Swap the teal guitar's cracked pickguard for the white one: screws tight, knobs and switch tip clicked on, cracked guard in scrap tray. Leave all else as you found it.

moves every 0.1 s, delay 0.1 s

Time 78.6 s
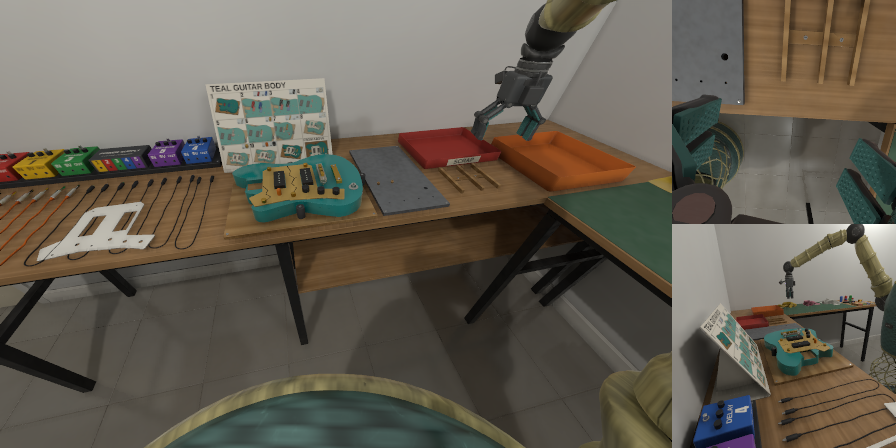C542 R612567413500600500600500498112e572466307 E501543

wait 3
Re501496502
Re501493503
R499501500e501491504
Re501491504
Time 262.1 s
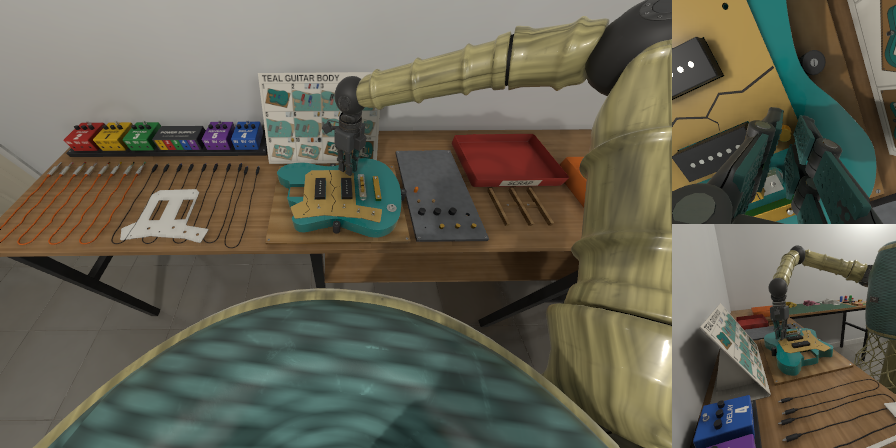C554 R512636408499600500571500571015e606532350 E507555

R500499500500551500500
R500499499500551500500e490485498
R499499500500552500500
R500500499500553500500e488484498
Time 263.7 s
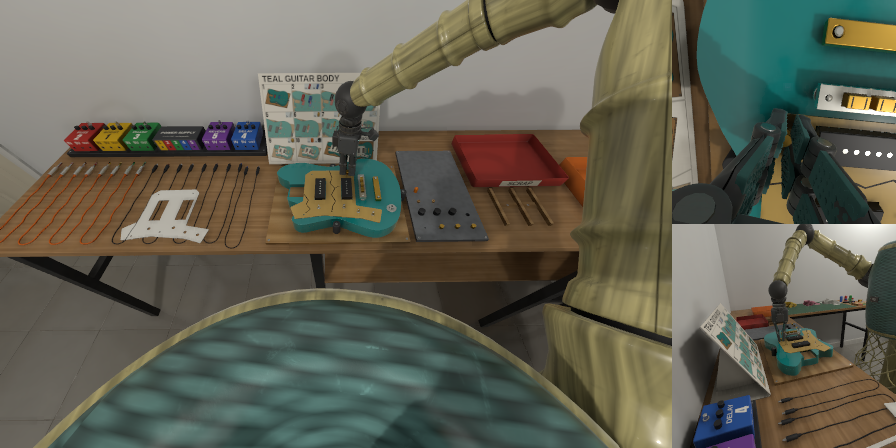C554 R512639408499600500484500401008e583508345 E507555

R500500499500449500500e525523506
R500500499500445500500
R500500499500445500500e521522505
R500500499500445500500e522524505
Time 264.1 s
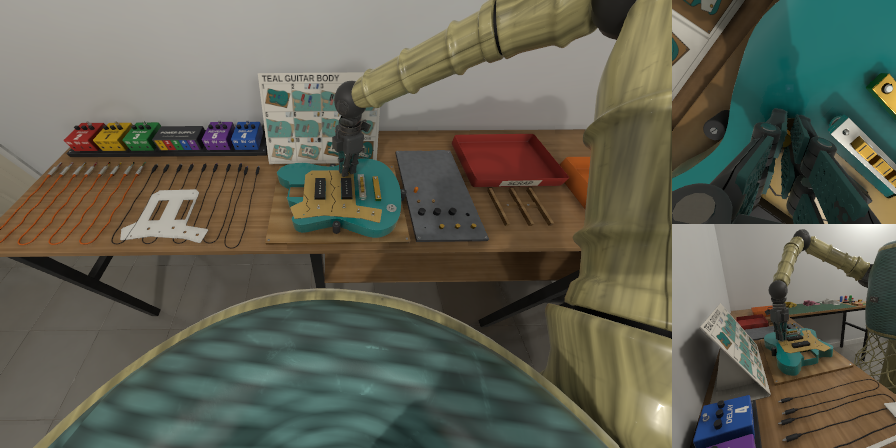C554 R511639408500600500554500416008e591514347 E507555

R500500499500445500500
R500500499499446500500e516520503
R500500499499447500500e516522503
R500500499500448500500
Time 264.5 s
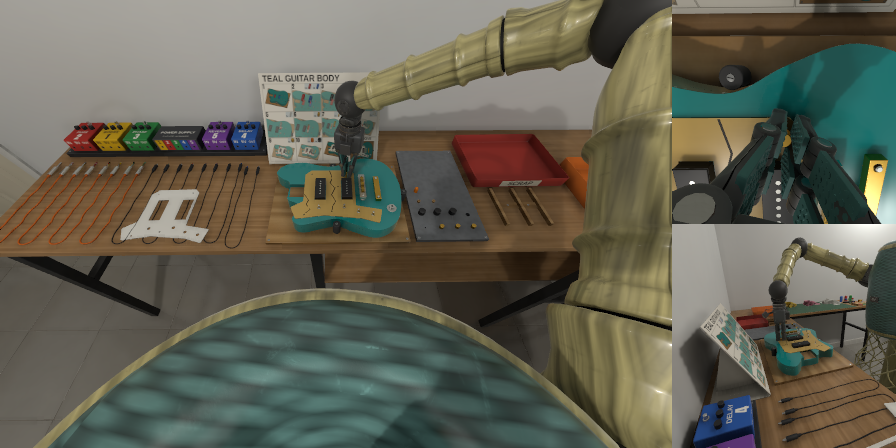C554 R512639408500600500598500482008e599523349 E507555

R500500499500448500500e512516502
R500500499499448500500e512519503
R500500499499447500500e511518502
R500500499500447500500e509516502
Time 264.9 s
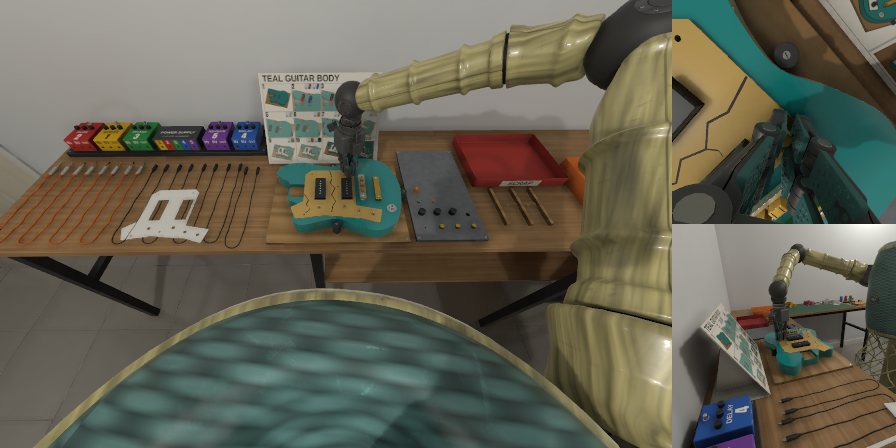C554 R512639408500600500582500557008e604531350 E507555

R500500499500448500500e509514501
R500500499500448500500e506514502
R500500499500448500500e507514501
R500500499500448500500e505514502
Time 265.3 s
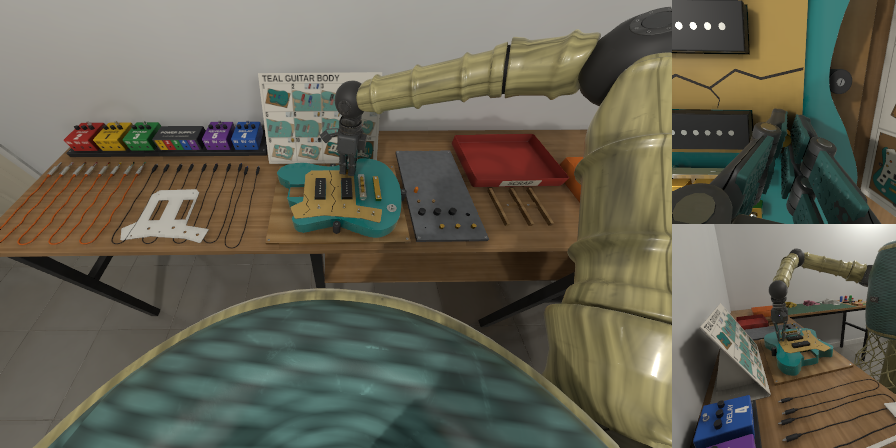C554 R512639408499600500517500599008e608537350 E507555

R500500499500449500500e506513501
R500500499500448500500e505512501
R500500499500448500500e505512501
R500500499500448500500
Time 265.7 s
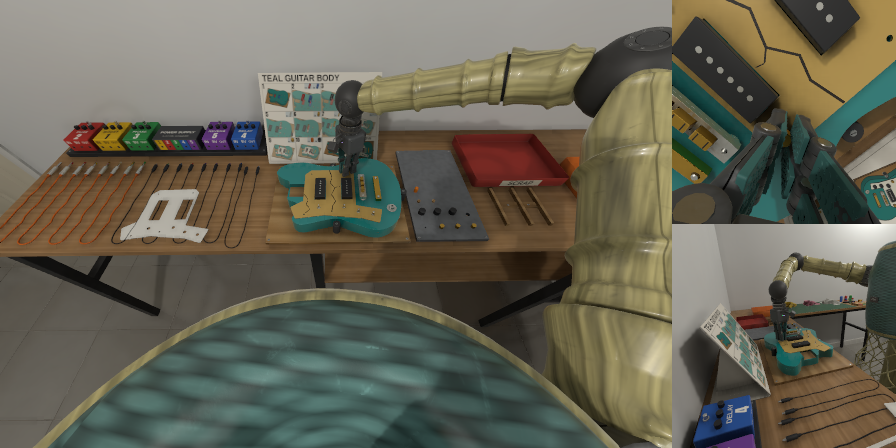C554 R512638408499600500442500581008e610542351 E507555

R500500499500448499500e503510501
R500500499500448499500
R500500499500448500500e505510500
R500500499500448500500e503510501
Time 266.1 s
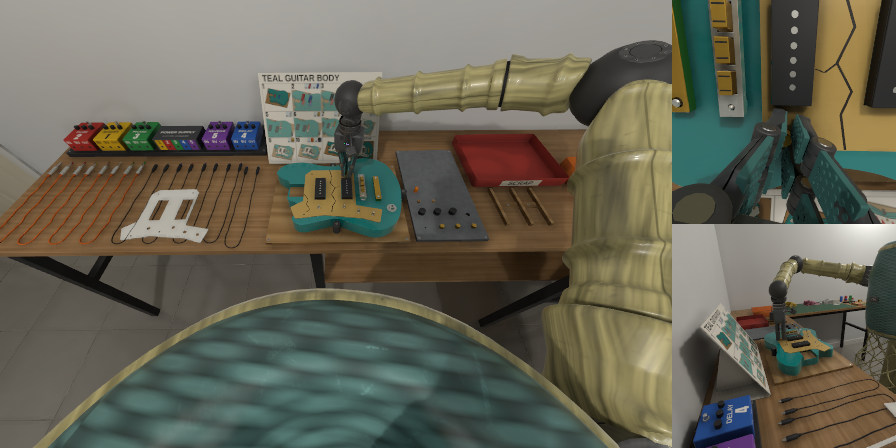C554 R512638408500600500401500516008e612546351 E507555

R500500500500458500500
R500500500500479500500e502505500
hold
hold
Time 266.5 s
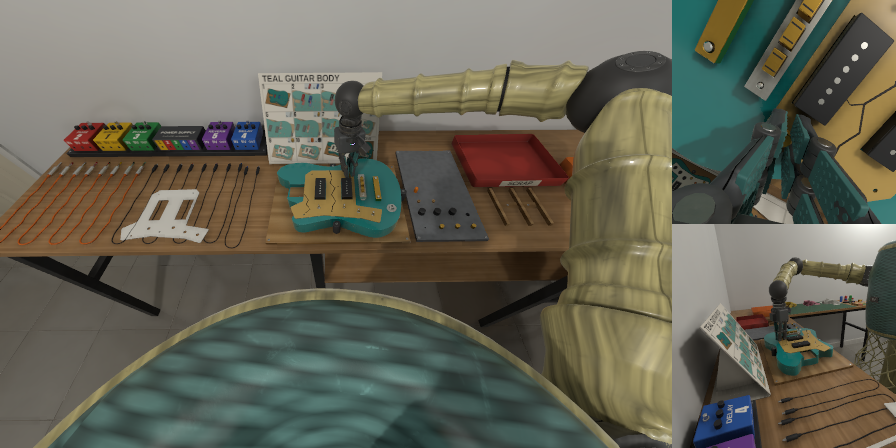C554 R512639408499600500405499468008e613549351 E507555

hold
R500500500500500500510
R500500500500500500507
hold
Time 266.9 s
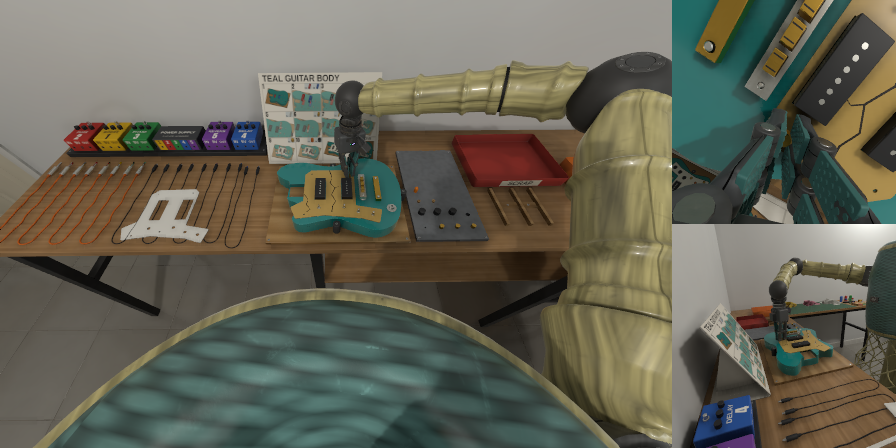C554 R512639408499600500405499468014e613549351 E507555

hold
R500498500500509500500
R500494500500530500500e498491499
R500491499500545500500e497489499
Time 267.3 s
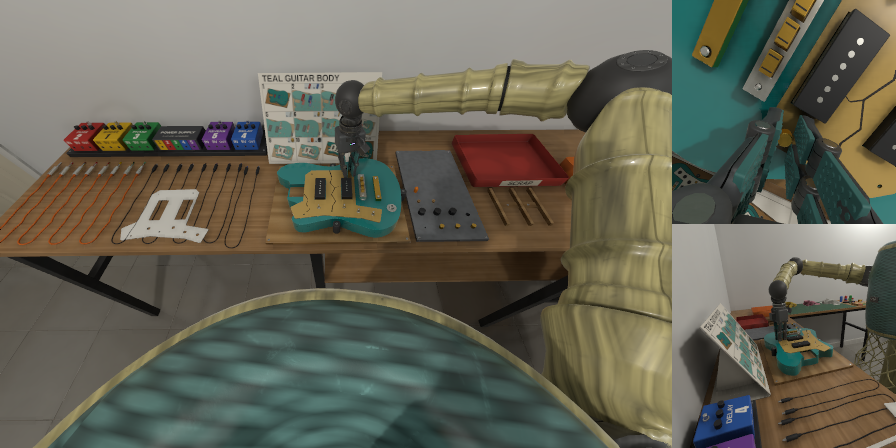C554 R512638408499600500402499480015e613549351 E507555

R499494499500550500500e497490499
R499498500500551500500e495490500
R500500500500550500500
R500500500500550500500e497490499
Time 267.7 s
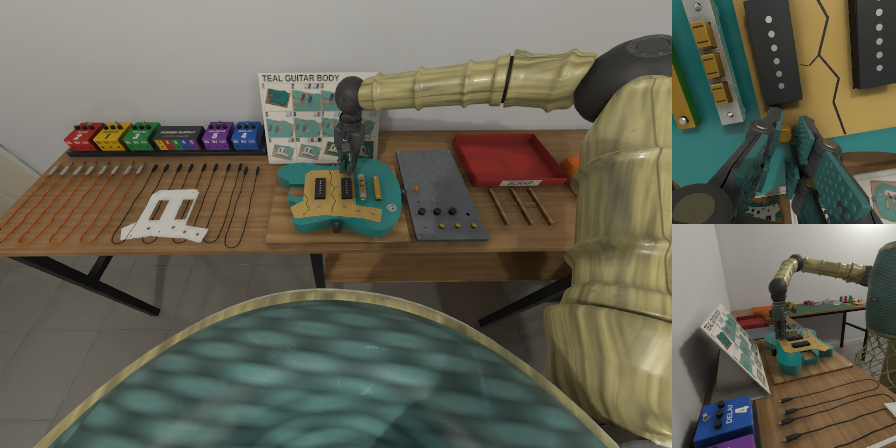C554 R512636408500600500416500553015e612544351 E507555

R499502499500539500500
R500507500500521500500
R500508500500507500500
hold
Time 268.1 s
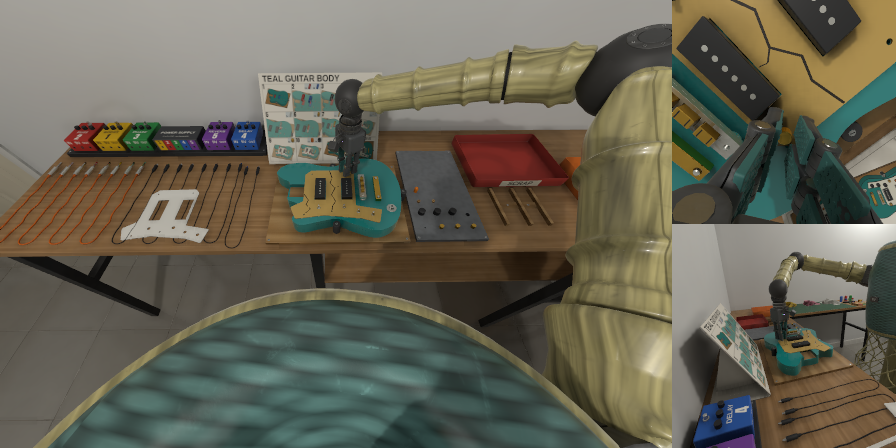C554 R512638408500600500449500586015e610541351 E507555

R500500500500500500485
hold
hold
hold
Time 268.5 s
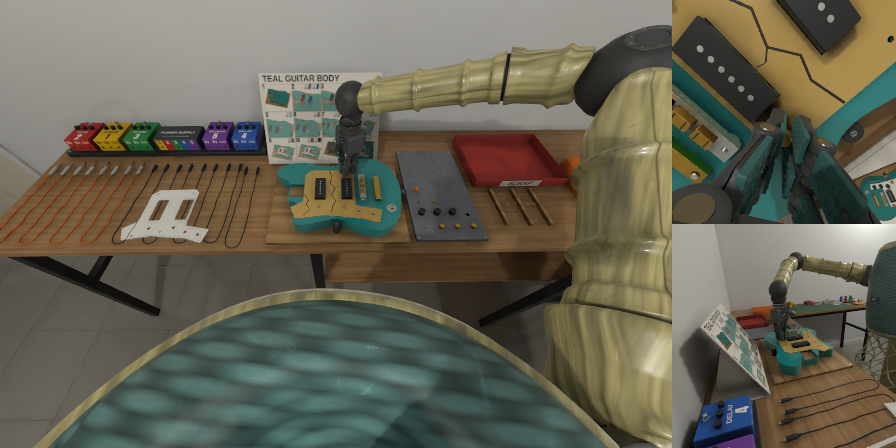C554 R512639408499600500450500586008e610542351 E507555

R500500499500490500500e502504500
R500499499500471500500e503509501
R500499500500459500500
R500499500500455500500e502508501
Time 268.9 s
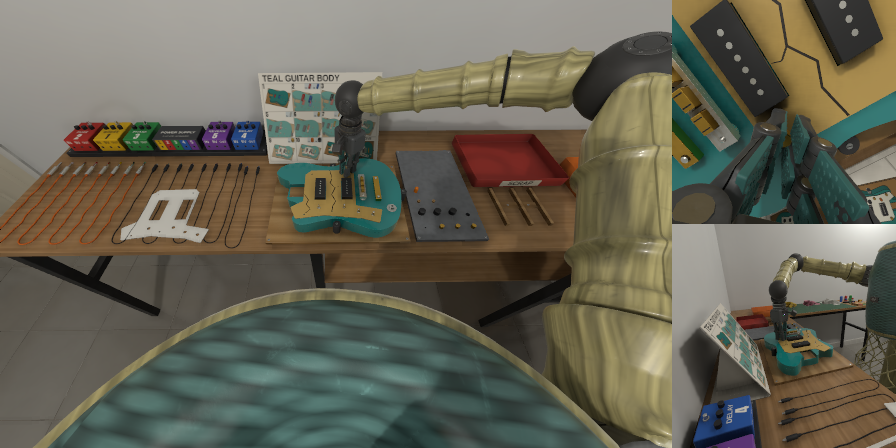C554 R512638408499600500427500568008e611543351 E507555

R500499499500455499500e503510501
R500499499500455500500
R500499500500455500500e503507500
R500498500500455500500
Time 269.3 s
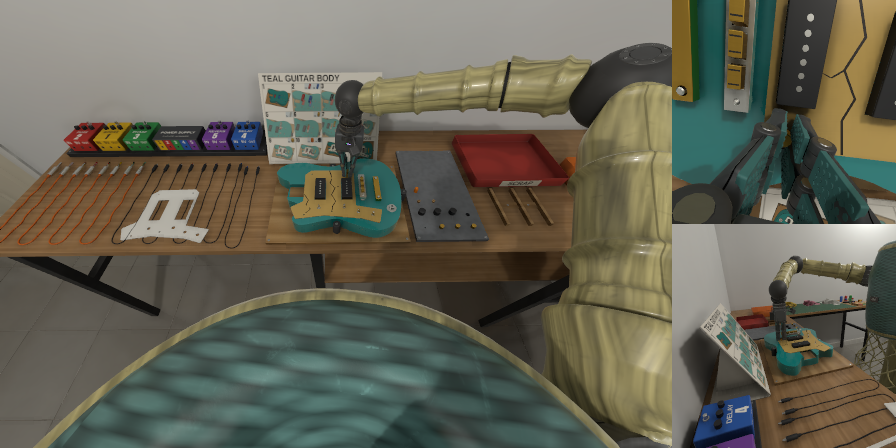C554 R512638408499600500400499506008e612547351 E507555

R500499500500466500500e503506500
R500500500500484500500
hold
hold
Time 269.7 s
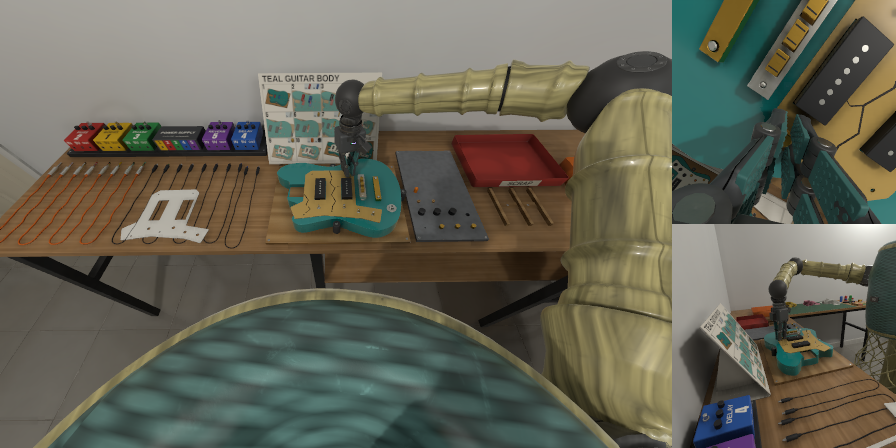C554 R512638408499600500406499466008e613549351 E507555

R500494500
R501488498500501500500
R510478489500506500500
R521473479500512500500e524483483
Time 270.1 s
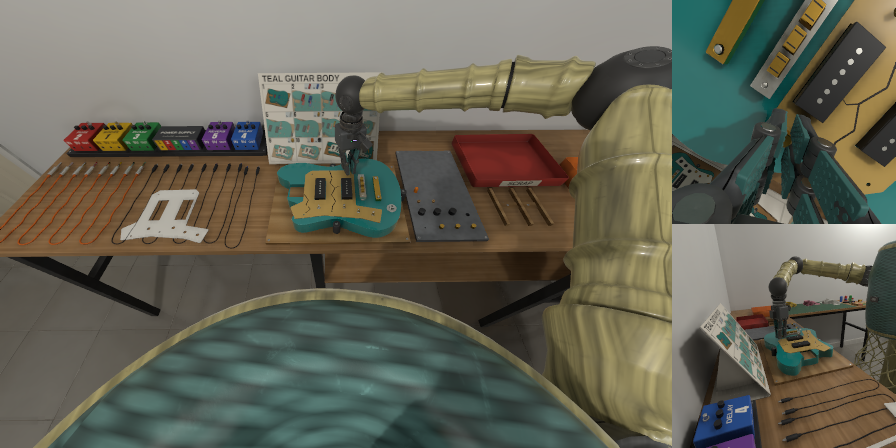C554 R513635407499600500405499468008e614547350 E507555

R533479469500518500500e537486475
R542490462499522500500e543489470
R545497459499524500500e545492466
R545499457499524500500e545494463
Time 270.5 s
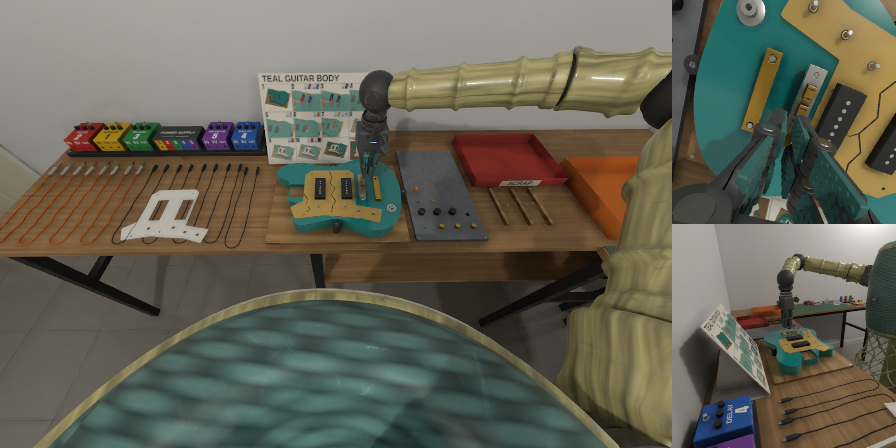C554 R528627393499600501400499496008e629541340 E507555

R545500456499524499500e544497461
R545500457499525499500e542498459
R545501458498525500500e543501455
R544502459499524500500e541503453
